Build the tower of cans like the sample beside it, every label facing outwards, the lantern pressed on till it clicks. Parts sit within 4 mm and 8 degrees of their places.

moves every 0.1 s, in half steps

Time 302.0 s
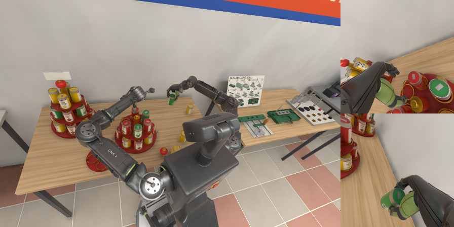C546 R535694481500600500415500553046t515515624i523577626m506576625r490542558l479541552e624654433 L467678425499600500561501421063t515492624i524414625m506414626r490459564l478460558e442639342

R418448434m500498500r500501499 L456506424498530499500e450520411
R421448433497502501500 L458512425501528498500r500501501e457524408
R421448433497504501500 L458516425501528498500l500501501e463526404
R420448435500504500500 L457516426498530499500r500501501e470526404
R418450434 L457522426498530499500e477528404
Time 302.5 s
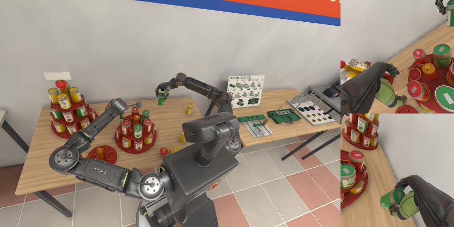C546 R515683465500600500416500555046t515516624i523577626m506576625r490542557l479541552e610646435 L456682407500600500540500408063t515492624i524414625m506414626r490460566l478461559e431645316

R420450435500502500500 L461528429500528500500
R420448435 L461532429500530500500
R423450434500502500500 L461534431500530500500
R421456433 L463534432498528499500
R417466431499502502500 L463536432498528499500
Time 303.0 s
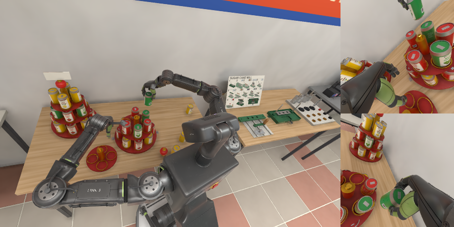C546 R493671447500600500417501556046t515516624i523577626m506576625r490542557l479541552e589638433 L445691388500600500514500401063t515492624i524414625m506414626r490460566l478461560e429652291

R416480430500504500500e415476471 L463536432500530500500
R416492430502504501500e413478466 L464534435500530500500
R416496430e412486460 L468534440500528500500
R419500432499502502500e414492457 L472532449500524500500
R430510441 L483528465500518500500
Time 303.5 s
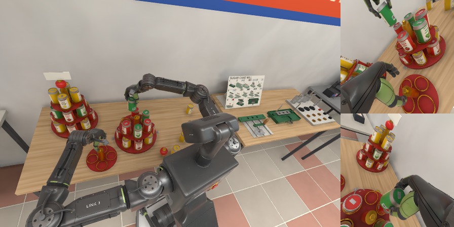C546 R467669427500600500419500559046t515516624i523577626m506576625r490542557l479541552e566633424 L434702371500600500487500401063t515492624i524414625m506414626r490460566l478461560e434656273

R446526454500502500500 L492520482500510500500
R466560471502504501500 L499516490
R481584482 L500510496499502502500
R492582491
R497564494
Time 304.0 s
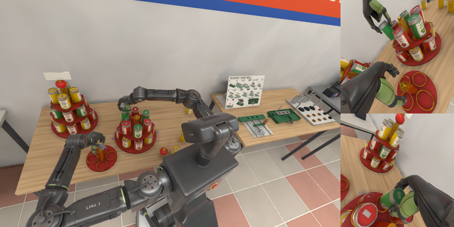C546 R460687421500600500420500560046t515516624i523577626m506576625r490542557l479541552e557641420 L433705369500600500484500401063t515492624i524414625m506414626r490460566l478461560e434656271

R500538496500502500500e492516498
R500518496t499507499i500496499m500497499e493506496
R501506498e495504497
R503500499e495500497
hold
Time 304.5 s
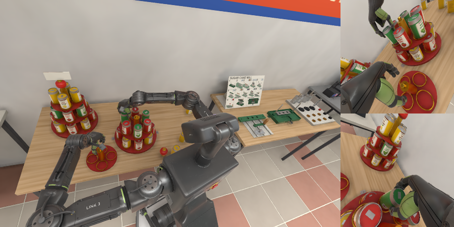C546 R459692421500600500421500561046t514516624i524576625m506576625r490542557l479541552e556643420 L433705369500600500484500401063t515492624i524414625m506414626r490460566l478461560e434656271

hold
hold
hold
R506496501 L504496500
R508496502t501507500 L506496501
hold
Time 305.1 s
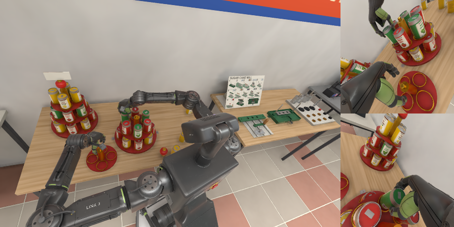C546 R460691421500600500421500561046t514516624i524576625m506576625r490542557l479541552e556643421 L434705369500600500484500401063t515492624i524414625m506414626r490460566l478461560e434656271

hold
hold
R504500500
R506506501
R508508502
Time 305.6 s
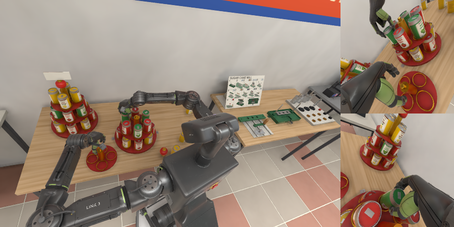C546 R460693421500600500420500561046t515516625i524576625m506576625r490542557l479541552e557644421 L434705369500600500484500401063t515492624i524414625m506414626r490460566l478461560e434656271

R506508501
R504508500
R503508499
R503506499
R503502499t502507499
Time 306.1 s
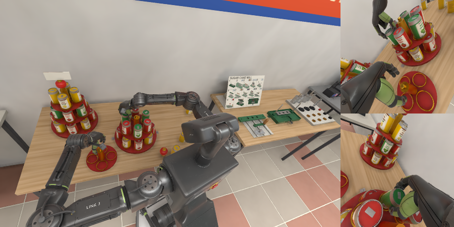C546 R460695421500600500421500561046t515516625i524576625m506576625r490542557l479541552e557645422 L434705369500600500484500401063t515492624i524414625m506414626r490460566l478461560e434656271

hold
hold
L502510501t500494500i500505500m500505500
L502524501
L502536501i500505500m500505500
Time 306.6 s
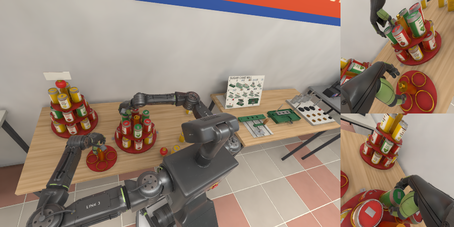C546 R460696421500600500421500561046t516516624i524577625m506576625r490542557l479541552e557645422 L434709370500600500484500401054t515488624i524419625m506419626r490460566l478461560e434657272

L502538501t500496500i500505500m500506500
L503538499t500496500i500505500m500506500
L504534498500500500500i500505500m500506500
L503524499t499496500i500505500m500506500
L503514499t499496500i500505500m500506500
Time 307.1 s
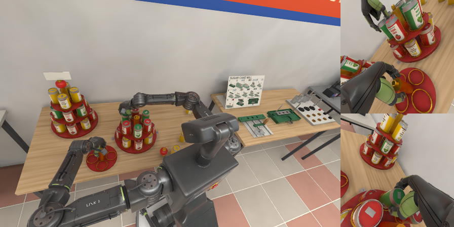C546 R460696421500600500421500561046t516516624i524577625m506576625r490542557l479541552e557645422 L433718370500600500484500401041t515483624i523426625m506427626r490460566l478461560e434658272

L503506499t500496500i500505500m500506500
Rt499507499 Lt500496500i500505500m500506500
Lt500496500i500505500m500506500
Lt500496500i500505500m500501499
Lt500501500i500505500
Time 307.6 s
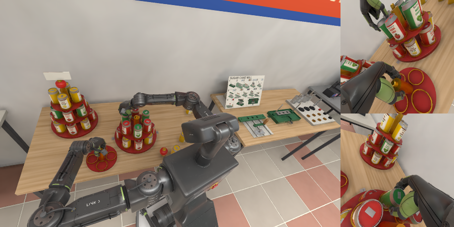C546 R460696422500600500421500561046t515516624i524577625m506576625r490542557l479541552e557645422 L433719370500600500484500401032t515479625i524433626m506432626r490460566l478461560e434658273

Li500505500
Lt500493499i500503499m500505499
Lt501481496i499506498m500510498r500500497l501499498
R503498499t500505500i500497500m500498500 Lm500509498
Rt500502500i500499500m500499500 Lt502482496i499506498r500500497l501499497
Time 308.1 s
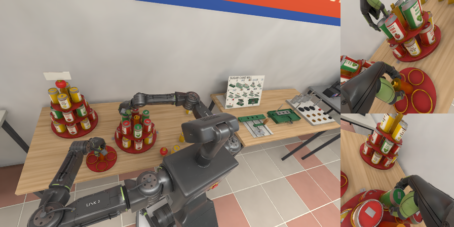C546 R460696421500600500421500561046t515516624i524577625m506576625r490542557l479541552e557645422 L433719370500600500484500401029t515478624i524434625m506434625r490460564l479460558e434658273

Rt500499500i500501500m500501500 Lt502480495i499508497m499509496r500500497l501500498
Rt500497500i500503500m500503500 Lt502479494i499509497m499510496r500500497l500500498
Rt500495500i500505500m500505500 Lt502478494m499511496r500500497l500500498
Rt500492500i500508500m500509500r500499504l500498502 Lr500500497l500500498
Rt500494500m500507500l501497503 Lt502478494i498510497l500499498
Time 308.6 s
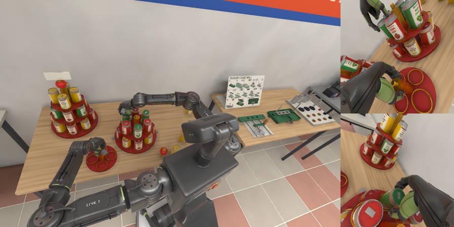C546 R460696421500600500421500561059t515509625i524583625m506583626r490542559l479540553e557645422 L433719370500600500484500401029t515478624i524435625m506434625r490460560l479460554e434658273

Rt500497500l500499505 Lt502477494r500499497l500499498
Rr500500502l500500504 Lm500512495l500499498
Rr500500502 Lt502476493l500499498
Rl500500502 Lt502475493i499511497r500499499l500499498
Rr499500502l500500502 Lr500499499
R504494498r499500502 Lt502474493m500513495
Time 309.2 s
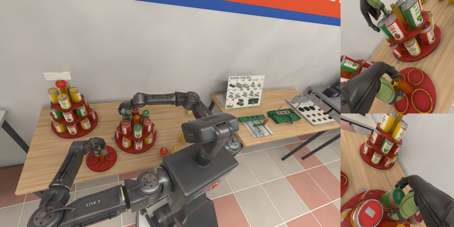C546 R460696422500600500421500561063t515507625i524586625m506586625r490541563l478539559e557645422 L433719370500600500484500401028t515478624i524435625m506434625r490458557l478458551e434658273

R504474498 Lt502474492r500499499
R504450500500502500500r500500501
R513430505500508500500r500499501 Lt502473492i498512497r499499499
R526424511500516500500 L503494499t502472491i498512496m499514494
R551440527500526500500r500499501e532460509 L504482500i498513496
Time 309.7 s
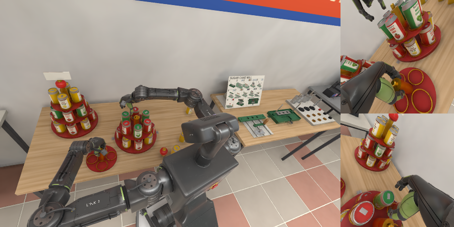C546 R464681423500600500426500567063t515507625i524586625m506586625r490541565l478539560e558639421 L433718370500600500484500401028t515477624i524434625m506434625r490457556l478458551e434658273

R574466541500530500500e548468521 L507464504
R589488550500532500500e562482529 L511438509
R594504550500532500500e565494531 L516416516
R595512551498532499500e565500528 L520402521
R594514550498532499500e562502525 L524398523
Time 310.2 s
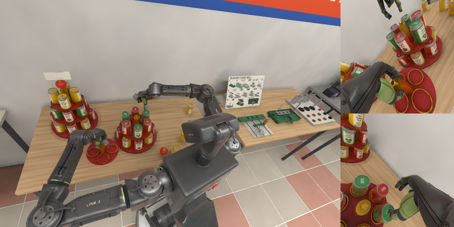C546 R487681437500600500449500586063t515507625i524586625m506586625r490540566l478539560e576634429 L437699373500600500484500401028t515477624i524435625m505434625r489457556l478458551e433656274

R593516552500532500500e564504521 L524396523
R593516552501534498500 L524394523
R594520550499534497500 L525396524e490470541
R592524549498532499500 L525398524
R592526549500532500500 L525408524
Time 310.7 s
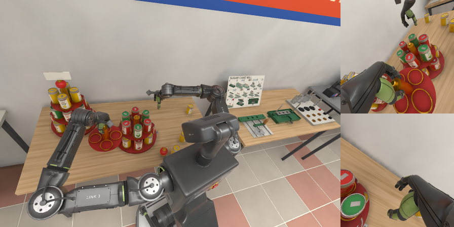C546 R512687451500600500478500598063t515507625i524586625m506586625r490540566l478539560e594637434 L443673380500600500484500401028t515477624i524435625m505434625r489457556l478458551e430650284

R591526551501532498500 L526426527500498500500
R591524551501532498500e558512504 L535446535
R592526549500532500500e557510501 L546462545
R592524549500532500500e554512499 L560474560t501472491
R592526549498532499500e552516498 L568478570
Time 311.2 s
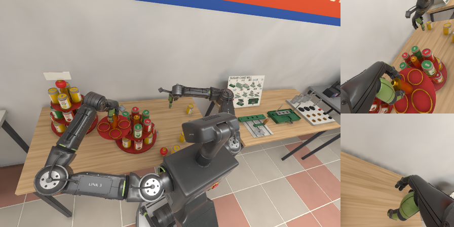C546 R535694465500600500508500600063t515507625i524586625m506586625r490540566l478539560e610640435 L455662392500600500485500401028t515477624i524435625m505434625r489457556l478458551e430643300

R593526552498534499500e550520497 L574482575
R593526552501534498500e547516495 L574484575
R592526549501532498500e543514493 L574488575
R590524548500532500500 L570490571
R590524548500532500500 L561494559e527478569
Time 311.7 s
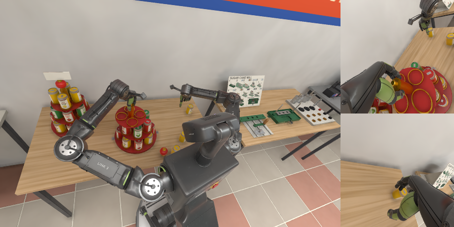C546 R560701479500600499538501593063t515507625i524586625m506586625r490540566l478539560e623645433 L474659412500600499484500401028t515477624i524435625m505434625r489457556l478458551e434636323

R590524548501532498500 L547500546e524480551
R587524546501532498500 L528506528e514494531
R583524544500532500500 L514512513
R563524534502526501500 L505510503
R539524520503518499500
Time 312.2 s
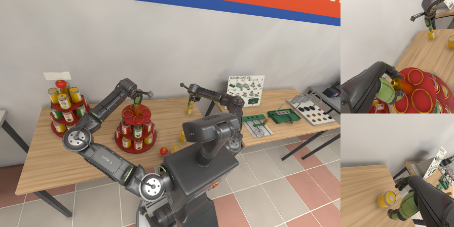C546 R579708490499600499560501580063t515508625i524586625m506586625r490540566l478539560e631649431 L480661418500600500485500401028t515477624i524435625m505434625r489457556l478458551e438634331

R520520509
R510512503
R503504499500502500500
hold
hold
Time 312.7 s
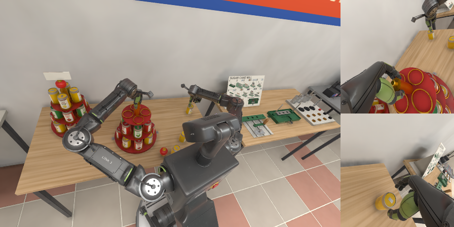C546 R582712492500600500564500577063t515508625i524586625m506586625r490540566l478539560e631651431 L480662418500600500484500401028t515477624i524435625m505434625r489457556l478458551e438634331

L499498497
hold
R499496497
R498496496 L499496495t501472492m501515494
R496496495 L497498494
hold
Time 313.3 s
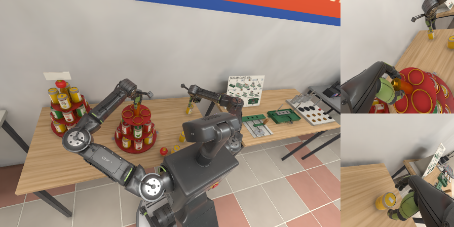C546 R582711492500600500564500577063t515508625i524586625m506586625r490540566l478539560e631651431 L479662418500600500484500401028t514477624i524435625m507434625r489457556l478458551e438634331

hold
hold
R498516499t500504500i500495500m500495500 L501498498
R498536499 L503502499500502500500
R501548498t500504500i500495500m500495500e491512504 L504506498500504500500
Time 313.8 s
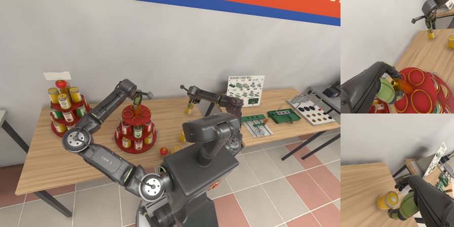C546 R581715492500600500564500577058t515510625i524582625m506582625r490540566l478539560e630653431 L479662418500600500484500401028t514477625i524435625m507434625r489457556l478458551e438635331

R501546498t500504500i500495500m500495500 L502508497500504500500
R499534497t500504500i500495500m500495500 L500510496
R499520497t500504500i500495500m500495500 L499512497
Rt500504500i500495500m500495500 L499512497t503471491
Rt500499500i499500500m500495500 L499512497
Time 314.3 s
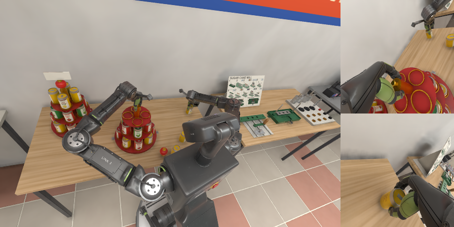C546 R581724492500600500564500577048t515514625i524576625m506576626r490540566l478539560e629655432 L480666418500600500482500402028t514477625i524435625m507434625r489457556l478458551e437637331

Rt500504500i499499500m500499500 L500510496
Rt501508499i499497500m500498499r500500497l501500497 L500510496
L499506497
Rt500509499i500496499m500496499 L499504497
Ri500495499r500500497l501501498
